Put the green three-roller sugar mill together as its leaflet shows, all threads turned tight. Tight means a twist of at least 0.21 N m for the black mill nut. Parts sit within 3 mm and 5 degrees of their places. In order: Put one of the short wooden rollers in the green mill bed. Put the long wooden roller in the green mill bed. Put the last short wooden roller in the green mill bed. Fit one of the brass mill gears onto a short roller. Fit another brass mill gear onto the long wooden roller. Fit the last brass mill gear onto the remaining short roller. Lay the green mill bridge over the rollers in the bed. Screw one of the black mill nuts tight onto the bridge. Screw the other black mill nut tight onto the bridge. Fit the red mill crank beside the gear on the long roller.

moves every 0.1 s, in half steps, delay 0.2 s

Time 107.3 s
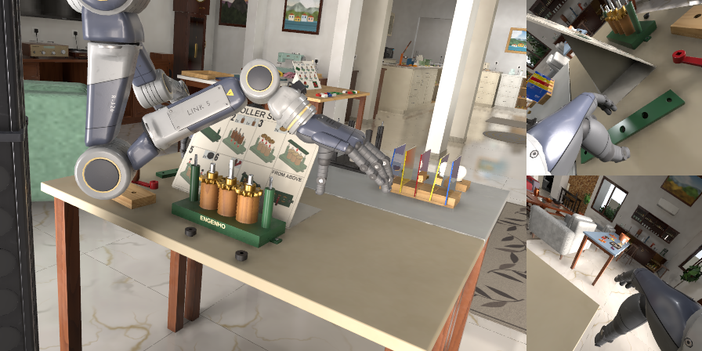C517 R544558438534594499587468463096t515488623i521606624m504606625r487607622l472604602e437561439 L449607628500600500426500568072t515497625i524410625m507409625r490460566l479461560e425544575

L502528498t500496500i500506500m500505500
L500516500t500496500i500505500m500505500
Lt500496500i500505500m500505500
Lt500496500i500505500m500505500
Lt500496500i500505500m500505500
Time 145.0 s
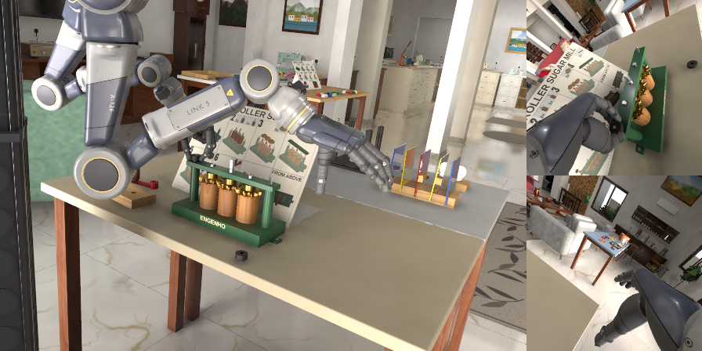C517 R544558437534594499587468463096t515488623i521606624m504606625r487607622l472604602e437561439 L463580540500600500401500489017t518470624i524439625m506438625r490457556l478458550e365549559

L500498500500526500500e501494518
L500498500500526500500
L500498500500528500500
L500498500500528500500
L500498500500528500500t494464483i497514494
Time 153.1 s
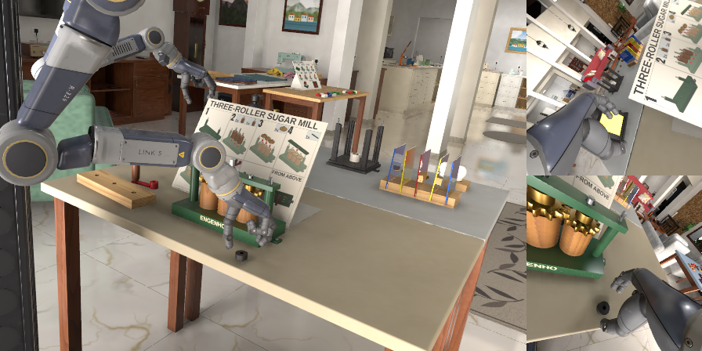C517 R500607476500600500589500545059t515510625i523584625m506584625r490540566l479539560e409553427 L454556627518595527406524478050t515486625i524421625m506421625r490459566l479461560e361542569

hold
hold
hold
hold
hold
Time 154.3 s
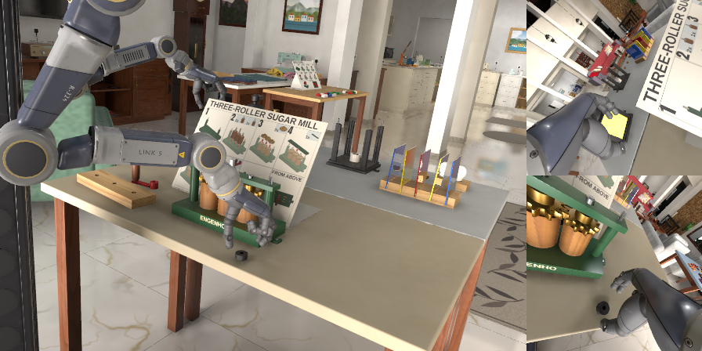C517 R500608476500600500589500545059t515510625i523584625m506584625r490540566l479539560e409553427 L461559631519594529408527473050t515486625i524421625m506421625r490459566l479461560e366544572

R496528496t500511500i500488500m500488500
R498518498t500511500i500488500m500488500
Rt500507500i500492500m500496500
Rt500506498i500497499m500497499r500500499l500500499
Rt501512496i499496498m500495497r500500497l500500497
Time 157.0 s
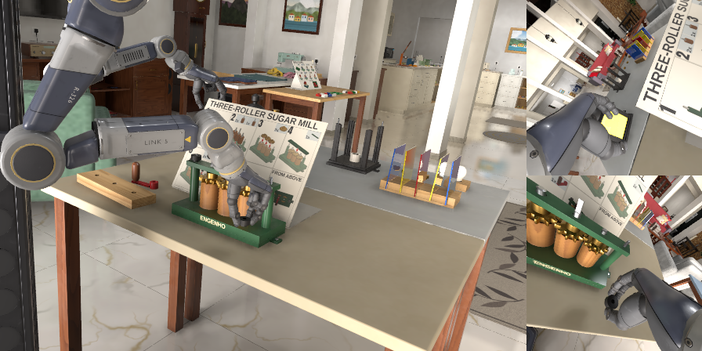C517 R498595481500600500573500568019t516530624i524565625m506564625r490543556l478542551e413555426 L461559631519594529408527473050t515486625i524421625m506421625r490459566l479461560e366543572

R511444525500466500500
R513446529500466500500
R515448531500466502500
R517450533500466502500
R518454535502466500500
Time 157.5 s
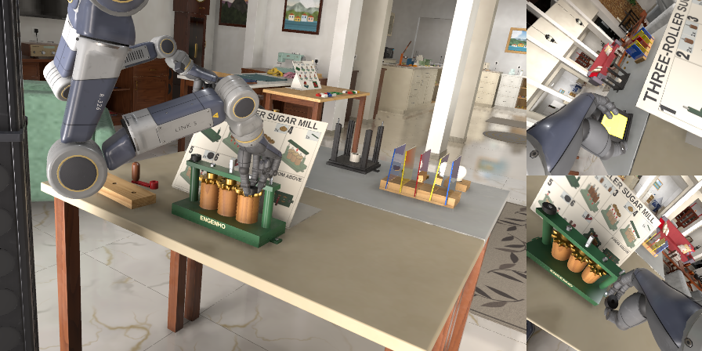C517 R501579489501600500546500589019t516530624i524565625m506564625r490543556l478542551e429560434 L461559631519594529408527473050t515486625i524421625m506421625r490459566l479461560e366544572

R522464541502466500500
R526474543500466500500
R530492545500472500500
R530510543500480500500
R519524527502490500500
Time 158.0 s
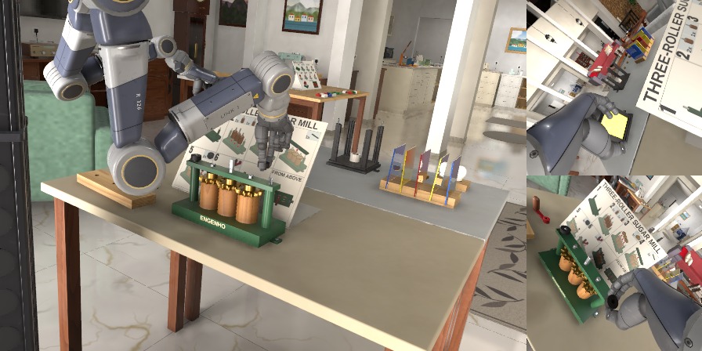C517 R507568500500600500515500599019t516530624i524565625m506564625r490543556l478542551e450560447 L461559631519594529408527473050t515486625i524421625m506421625r490459566l479461560e366544572

R508528508
R500518498
hold
hold
hold
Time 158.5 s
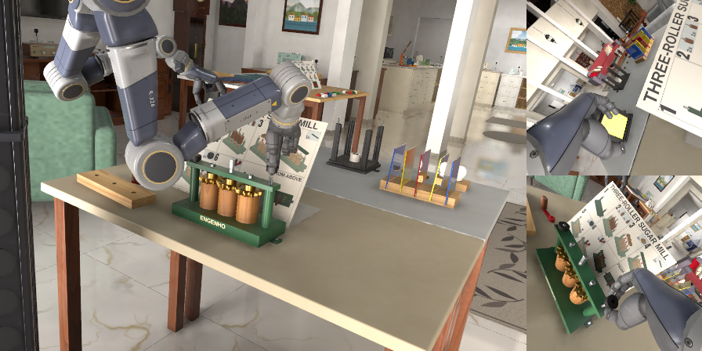C517 R512573507500600500505500600019t516530624i524565625m506564625r490543556l478542551e455559449 L461559631519594529408527473050t515486625i524421625m506421625r490459566l479461560e366544572

R500500498
R500502498
R498504498500500498500t500517495m499491496
R498508496
R498510498
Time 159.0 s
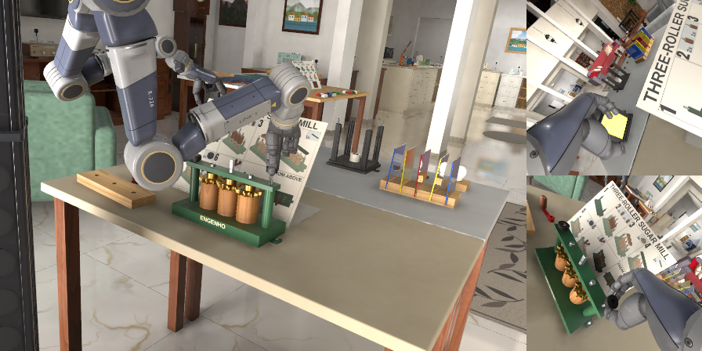C517 R512574507500600500505500600019t516530624i524565625m506564625r490543556l478542551e455559449 L462559631519594529408527473050t515486625i524421625m506421625r490459566l479461560e366544572

R500510498
R498510498
R498510496
R498510498
R500510498
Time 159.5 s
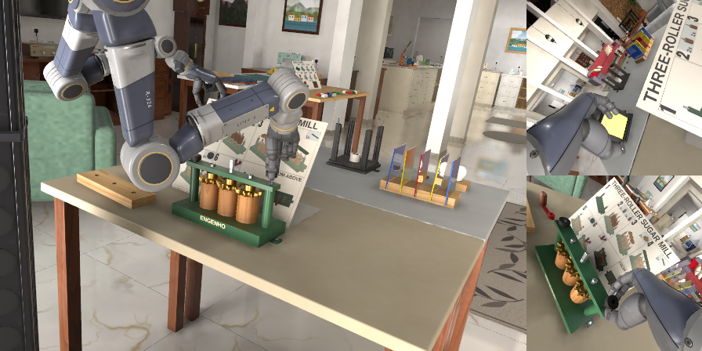C517 R512577507501600500505500600019t515530624i523564625m505563625r490543556l478542551e453559448 L461559631519594529408527473050t515486625i524421625m506421625r490459566l479461560e366544572

R498508496
R498504496
hold
hold
R498502496500544500500
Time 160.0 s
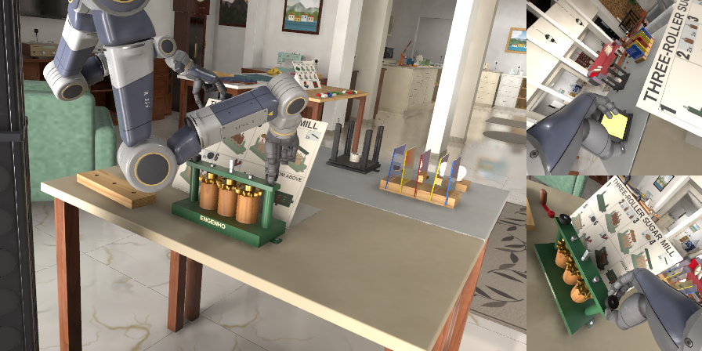C517 R512579507501600501505499600019t514530624i523564625m505563625r490543556l478542551e452559448 L461559631519594529408527473050t515486625i524421625m506421625r490459566l479461560e366543572

R498502496500588500500
R498502496502602500500
R498502496502596500500
R500502496502562500500
R500502496500524500500
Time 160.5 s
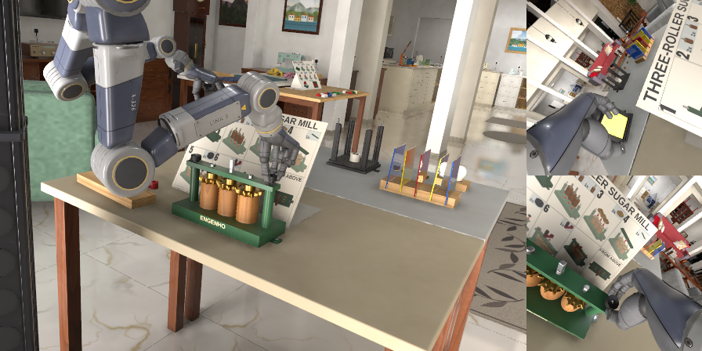C517 R512579507501600501562499579019t514530624i523564625m505563625r490543556l478542551e443561443 L461559631519594529408527473050t515486625i524421625m506421625r490459566l479461560e366544572

Rt503517495
hold
Rt502514496i499493498m500493497
R500502498t500505499i500497499m500497499
R502502498t499499500i500501500m500501500
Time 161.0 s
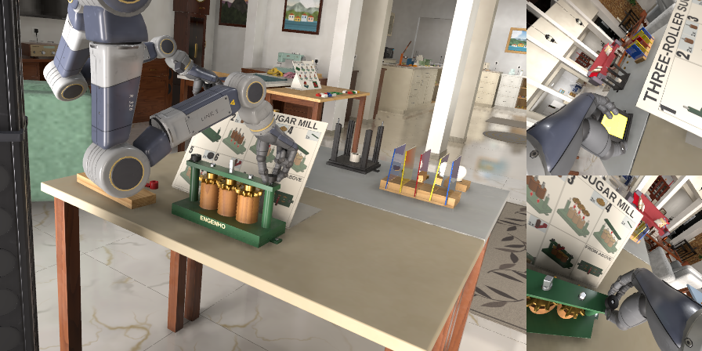C517 R512579507501600501575499566019t514530624i524564625m505563624r490543556l478542551e441561441 L461559631519594529408527473050t515486625i524421625m506421625r490459566l479461560e366544572

R502500500t499498500i500502500m500502500
R504500500t500498500i500504500m500504500
R504498502t500497500i500505500m500505500
Rt501490500i500511501m500511501r500498503l500499501
R502498502t501489500i500509501m500510501r500498506l501498505
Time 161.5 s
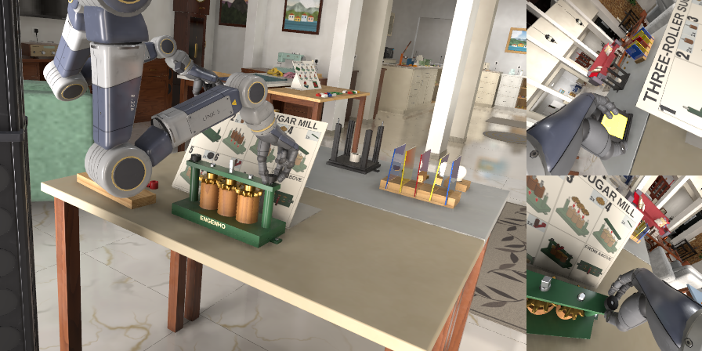C517 R513579507501600500575499566026t514525624i524567625m505566624r490543556l478542551e441561442 L462559631519594529408527473050t515486625i524421625m506421625r490459566l479461560e366544572

R502498502m501507501r500498506l500498504
R502496502500500502500t501497500m501503500r500500503l501498504
R502498502t500501500r500500502l500499504
R504498500r500500502l501500504
R504498504t500501500
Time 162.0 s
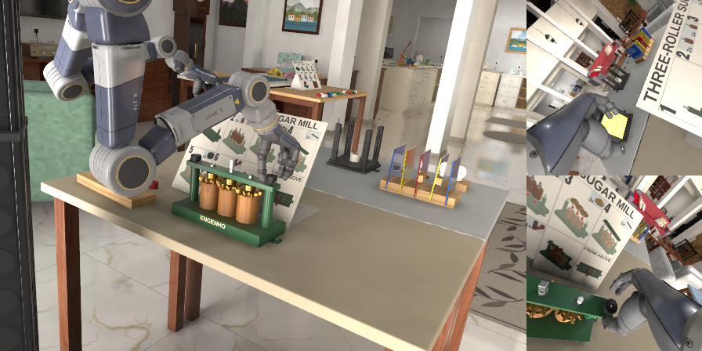C517 R513579508500600500575500566047t515515624i524577626m506577625r490540562l478539556e443561443 L461559631519594529408527473050t515486625i524421625m506421625r490459566l479461560e366544572

R501498520500496500500r500500502
R498498538500490500500r500500502l500500501
R514498541500488500500t501505500r500500502
R535498530500488498500t500506500
R542498504502488498500t498508500
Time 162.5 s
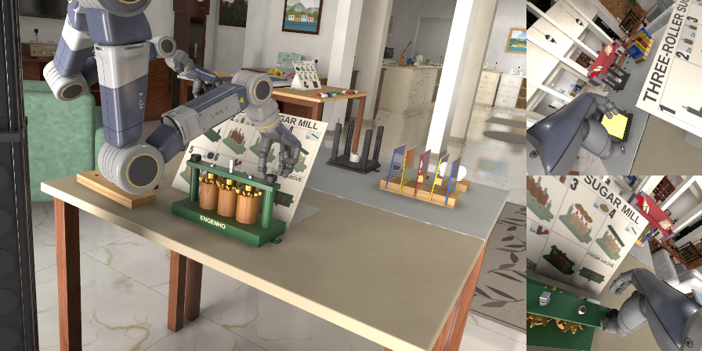C517 R514579514499600500572501569051t516511625i524577626m506577625r490540565l479539559e446560446 L461558631519594529408527473050t515486625i524421625m506421625r490459566l479461560e366544572

R535500478502488500500t496507499
R510500458500488500500t495502499
R484500451500488500500 L498496494500500500500
R464500466500488500500t499495501
R450502490500488500500t501492501
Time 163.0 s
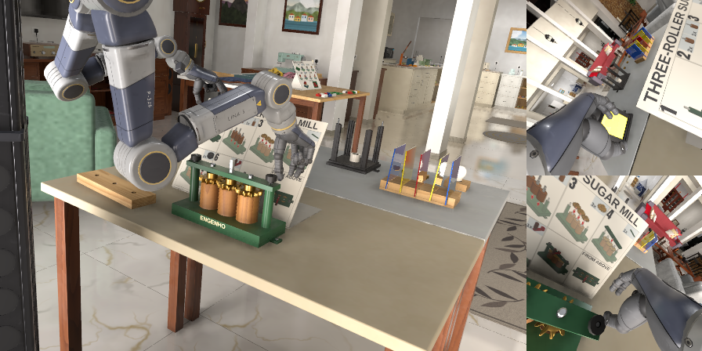C517 R521578512500600500564500577038t514524623i524577626m506577625r490540566l479539560e451559449 L462559631519594529408527473050t515486625i524421625m506421625r490459566l479461560e366544572

R457502518500488500500t504491501
R472502541500488500500t507495501
R500500546500488500500t508500501
R524498541500488500500t506506501
R537498518502488500500t502510500
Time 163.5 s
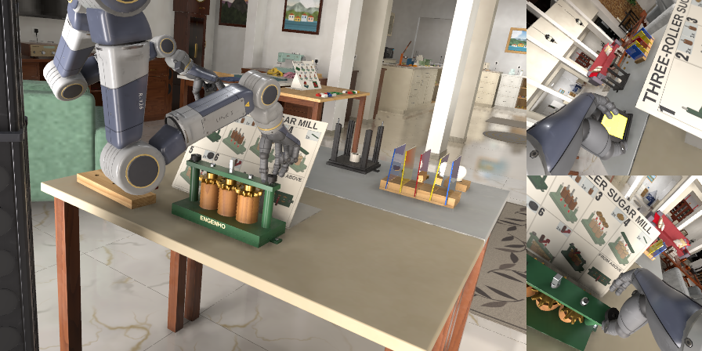C517 R512579514500600499555500584054t514508624i524577626m506577625r490540566l479539560e447560446 L461558631519594528408527473050t515486625i524421625m506421625r490459566l479461560e366543572

R539498488502488500500t497510500
R522500463500488500500t493506499
R498502450500488498500t492500500
R472502455500488500500t492494500
R453504474500488502500t496489501
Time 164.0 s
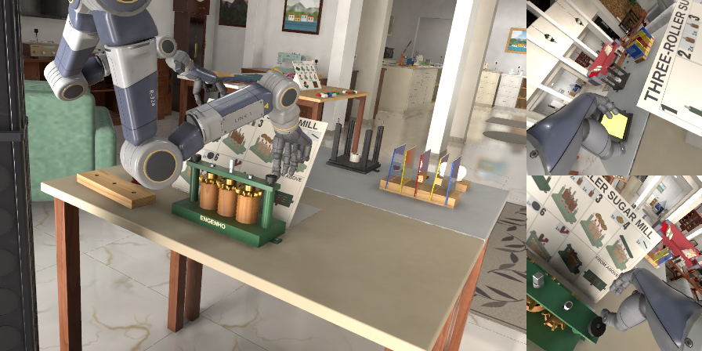C517 R520578515500600500545500589036t519526623i524577626m506577625r490540566l479539560e453559450 L462559631519594528408527473050t515486625i524421625m506421625r490459566l479461560e366543572

R452502506500488500500t501488501
R462500534500488500500t506492501
R488500545500488500500t508497501
R514500547500488500500t508504501
R533500528502488500500t504510500
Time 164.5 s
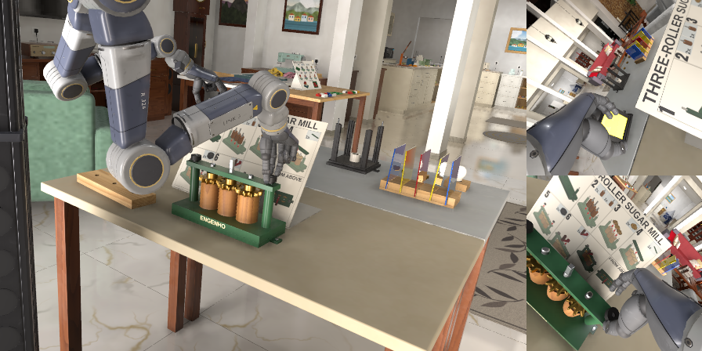C517 R511579514500600500535500594054t511507624i524577626m506577625r490540566l479539560e449560446 L461558630519594529408527473050t515486625i524421625m506421625r490459566l479461560e366543572

R542498500502488500500t498513500
R531498469500488500500t493509499
R510500448500488498500t491502500
R482504449500488500500t491496500
R460504464500488502500t494489501
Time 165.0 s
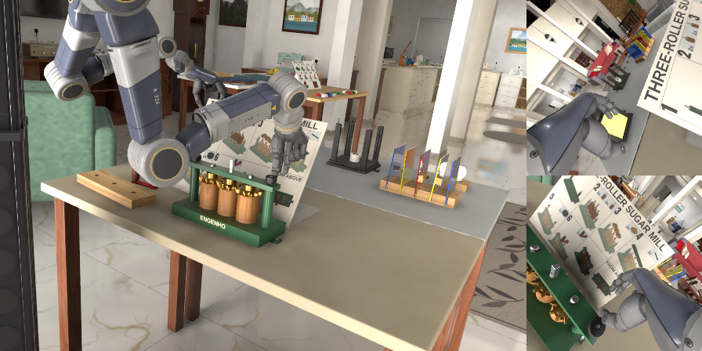C517 R518578516500600500524500597036t520526623i524577626m506577625r490540566l479539560e456558451 L462559632519594528408527473050t515486625i524421625m506421625r490459566l479461560e366543572

R450504494500488500500t500487502
R455502524500486500500t505490502
R478500543500486502500t508497501
R502500550500488502500t508504501
R524500533500488500500t505511500
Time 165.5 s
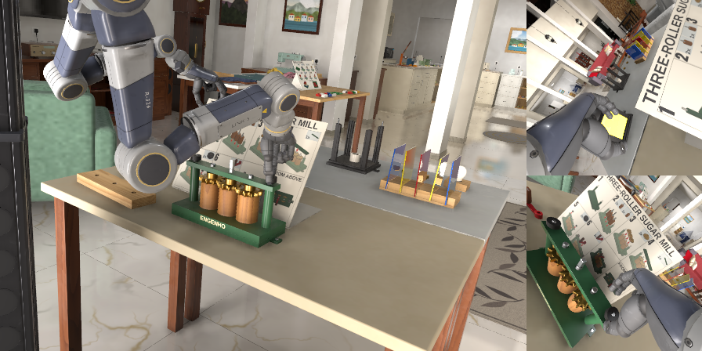C517 R510579512501600500514500599052t508510624i524577626m506577625r490540566l479539560e452559447 L462558630519594529408527473050t515486625i524421625m506421625r490459566l479461560e366543572

R540498510502488498500t498515500
R537498480502488498500t493511499
R522500453500488500500t491503500
R494502448500488500500t491496500
R472504455500488500500t493489501
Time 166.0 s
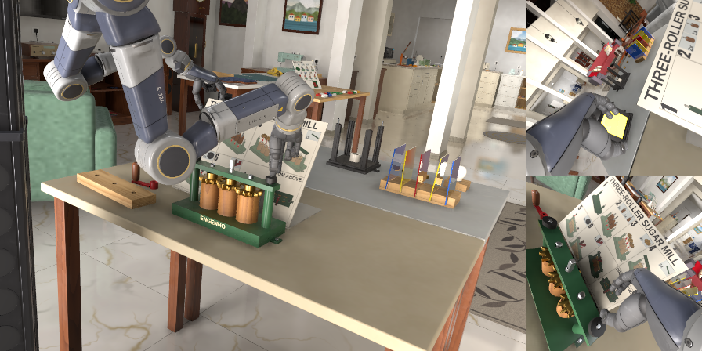C517 R515579517500600500501500600035t520526623i524577626m506577625r490540566l479539560e460557452 L461559632519594528408527473050t515486625i524421625m506421625r490459566l479461560e366543572

R469504471t499485502
R481502487t505487502
R492500498t506493501
Rt504499501
Rt503502500
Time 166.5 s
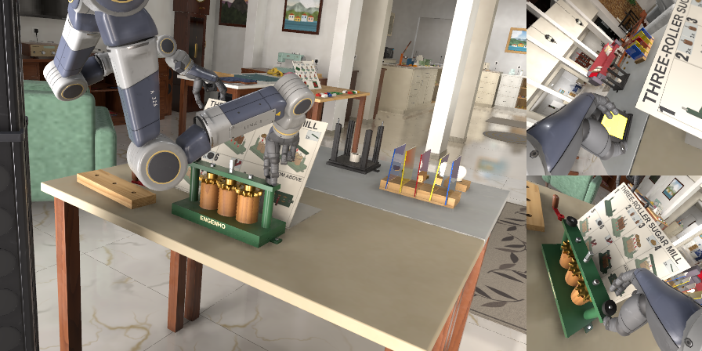C517 R512579509500600500495500600047t512515624i524577626m506577625r490540566l479539560e456558449 L461558631519594528408527473050t515486625i524421625m506421625r490459566l479461560e366544572

Rt501503500
hold
R500498496t500502500
hold
Rt500501500
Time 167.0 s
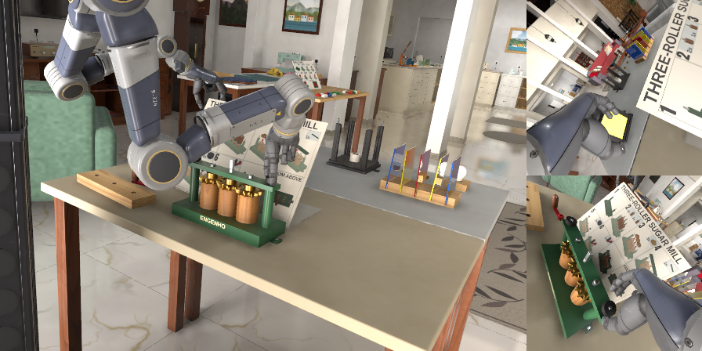C517 R512579510500600500495500600047t515515624i524577626m506577625r490540566l479539560e456558449 L462559631519594528408527473050t515486625i524421625m506421625r490459566l479461560e366543572

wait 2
R481500511
R467500526
R478500539t502504500
R500500546t502509500
R526498535t499512499
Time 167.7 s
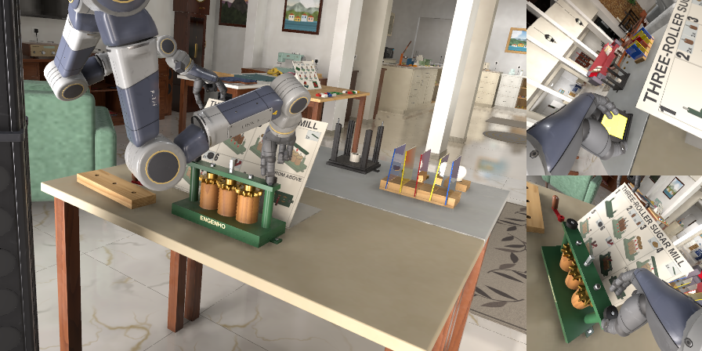C517 R509579512500600500496500600053t513509625i524577626m506577625r490540566l479539560e455558449 L462559631519594528408527473050t515486625i524421625m506421625r490459566l479461560e366543572

R543498512t494511499
R541500478t492505499
R522502453t495499500
R492500450t498495501
R468498462t500493501
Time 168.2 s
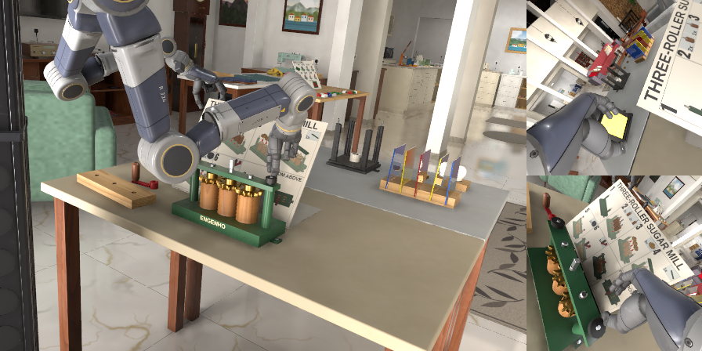C517 R515579518500600500495500600039t515523623i524577626m506577625r490540566l479539560e461556452 L462559632519594528408527473050t515486625i524421625m506421625r490459566l479461560e366543572

R456500492t503494501
R457500520t506497501
R478498541t506501500
R502498548t505507500
R528498535t500509499
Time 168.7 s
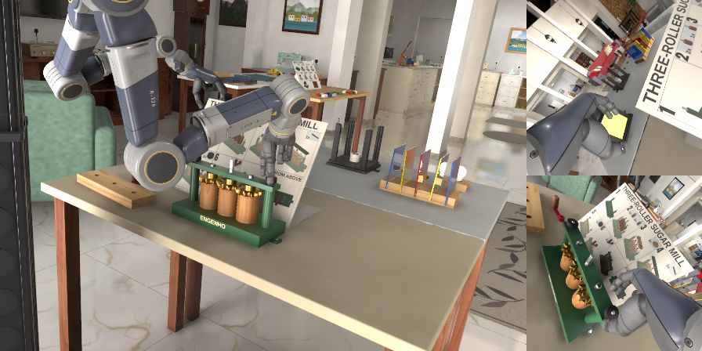C517 R509580512500600500495500600053t512509625i524577626m506577625r490540566l479539560e455559448 L461558631519594528408527473050t515486625i524421625m506421625r490459566l479461560e366543572

R544500510t496509499
R541498480t492507500
R532496457t484506500
R504502448t483494501
R478506451500498500500t486485502
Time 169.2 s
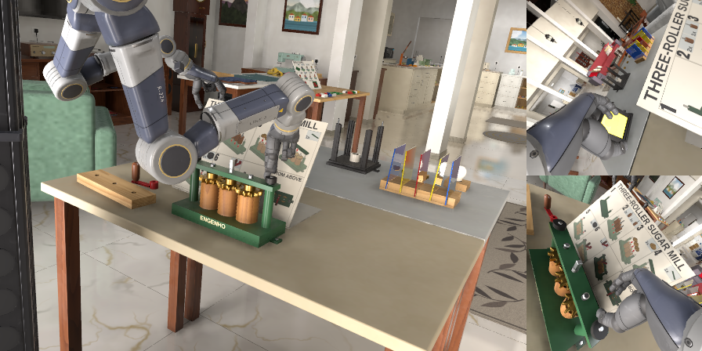C517 R513579518499600500496500600036t528526623i524577626m506577625r490540566l479539560e461557452 L461559631519594528408527473050t515486625i524421625m506421625r490459566l479461560e366543572

R480506457t489475504
R492502462t494465506
R498502464t497457507
R502500464t501449507
Rt504442506
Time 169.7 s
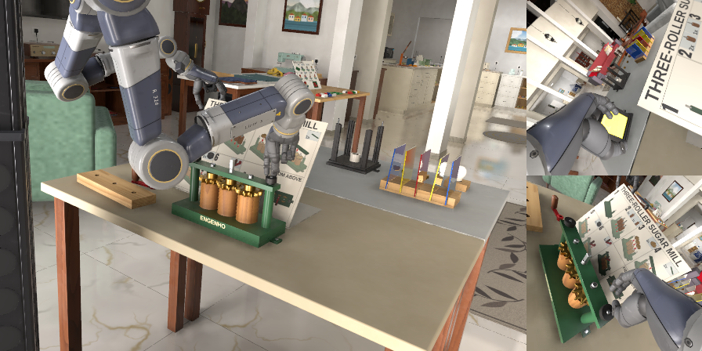C517 R512579512500600501494499600015t508547616i524577626m506577625r490540566l479539560e456558449 L461559632519594528408527473050t515486625i524421625m506421625r490459566l479461560e366544572

R499502468t506437505
Rt510437504
Rt517454498
Rt505511501
Rt499527503
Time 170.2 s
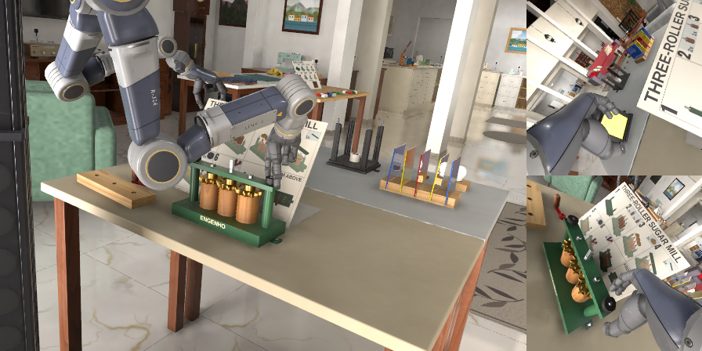C517 R512580507500600500495500600066t511495624i524577626m506577625r490540566l479539560e456558448 L462559631519594528407527473050t515486625i524421625m506421625r490459566l479461560e366544572

R500500510t497528502
R500498506t498515500
R498498504
R496498504
Rt500501500
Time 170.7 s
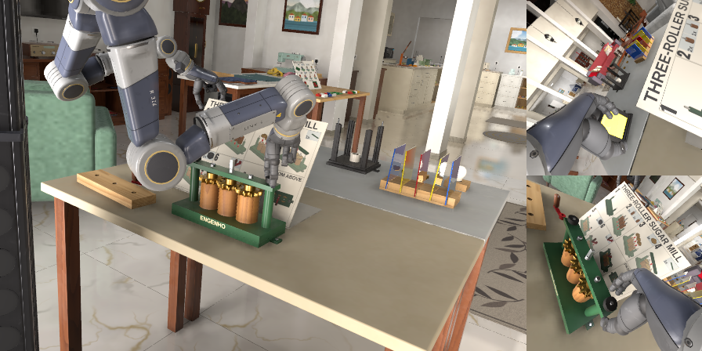C517 R512580508500600500495500600048t515514625i524577626m506577625r490540566l479539560e456558448 L462559631519594528408527473050t515486625i524421625m506421625r490459566l479461560e366543572

hold
hold
R500500498
Rt500503500i500496500m500497500
Rt500512500i500487500m500488500
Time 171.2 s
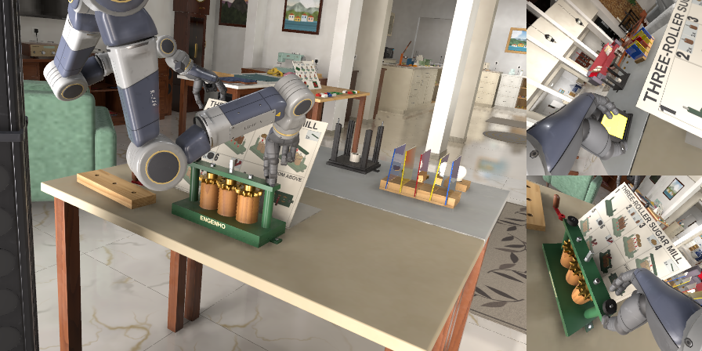C517 R512580509500600500495500600046t515516625i524577626m506577625r490540566l479539560e456558448 L462559631519594528408527473050t515486625i524421625m506421625r490459566l479461560e366543572

Rt500512500i500487500m500488500
Rt500508500i500486500m500488500
Rt500498500i500493500m500489500
Rt500497499i500493499m500495500
Rt500501499i500498499m500497500
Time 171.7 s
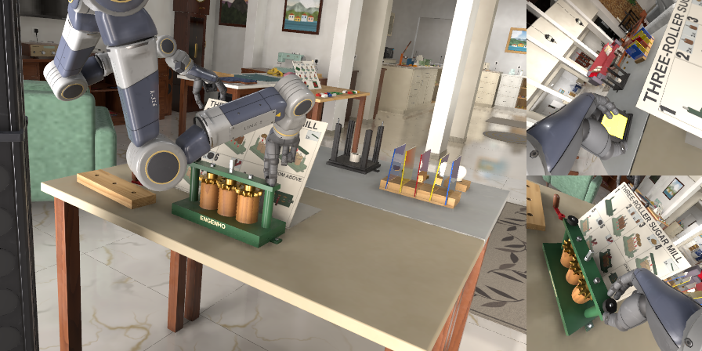C517 R512580508500600500495500600027t515522625i524563626m506565625r490540566l479539560e456558448 L462559631519594528408527473050t515486625i524421625m506421625r490459566l479461560e366543572

Rt501514497i499495498m500498498r500500499l500500499
Rt502523495i498492497m499494496r500500497l500500497
Rt501521496m499495497l501500497
Rt502521495i498491497m500495498r500500497
Rt502523494i498489496m500494497r500500497l501501498
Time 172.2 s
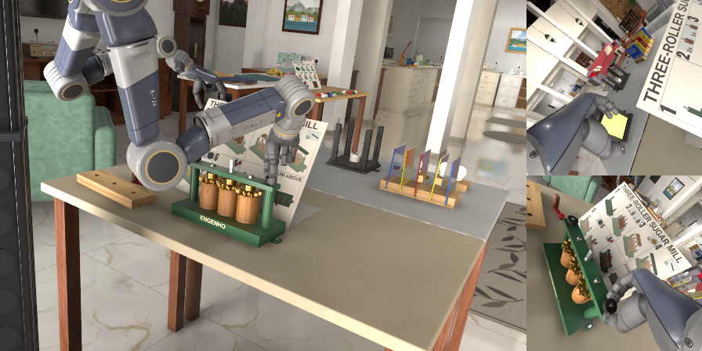C517 R512580509500600500495500600020t515522624i524558625m506558624r490540565l478539559e456558448 L462559631519594528408527473050t515486625i524421625m506421625r490459566l479461560e366543572

Rt502525493i498488496m500493497l501500498
Rt502528491i497487495m499492496r500500497l500500498
Ri497487495r500500497l500500498
Rl500500498
R500498502r500501497l500501498
hold
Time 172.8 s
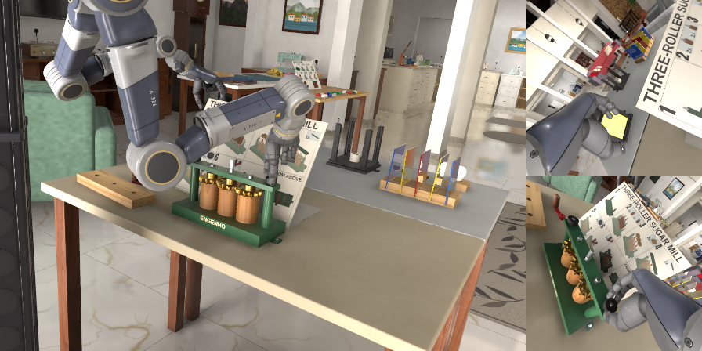C517 R512580508500600500495500600018t515524624i523558625m505557624r490540559l479540554e456558448 L462559631519594528408527473050t515486625i524421625m506421625r490459566l479461560e366543572

R500498502500502500500
R500498502500516500500r499501499l500501499
R500498502500530498500
R500498502502538498500
R500498502502542500500r500502499l500501499
R500498502500542500500
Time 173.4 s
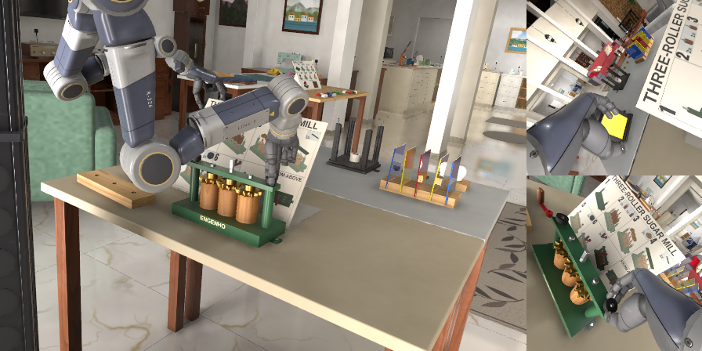C517 R512580508500600499507501600018t513524624i524558625m505557624r490541557l478541552e454559447 L462559631519594528408527473050t515486625i524421625m506421625r490459566l479461560e366543572

R500498502500542498500t509527492m500493497
R498498502500540498500
R498498502502540500500t512527492
R496498502502542500500
R496496502500542500500t515526492i498488495
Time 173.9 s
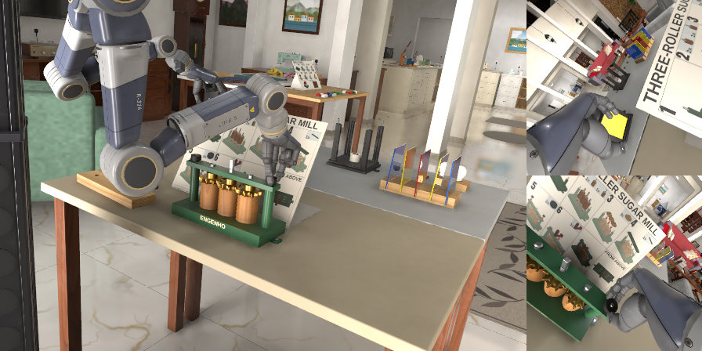C517 R512580508500600499544501590017t508525624i523557625m505557624r490543556l478542551e446560444 L462559631519594528408527473050t515486625i524421625m506421625r490459566l479461560e366543572

R496498504500542500500
R496498504500540500500t518526492m500491496
R494496504502526500500
Rt521525492i496487494
hold
